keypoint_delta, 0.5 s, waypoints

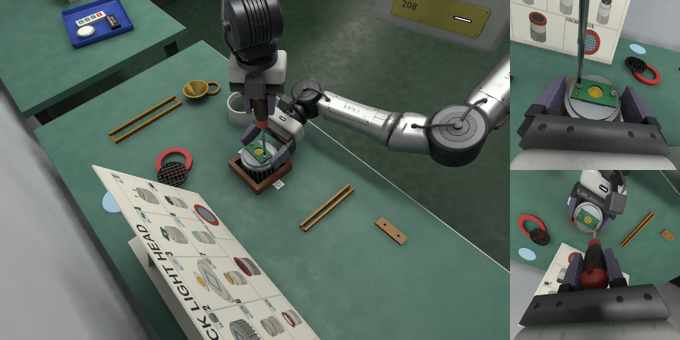R -22 472 481, 1 100 0, 99 -1 -13, 32. L -32 648 504, -69 26 -68, -70 0 71, 87. Base. Camera 1537, -6 82 57, 100 7 0

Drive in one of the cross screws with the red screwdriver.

R501500499539499478457500526 L500500500507500493493500507 B500500500
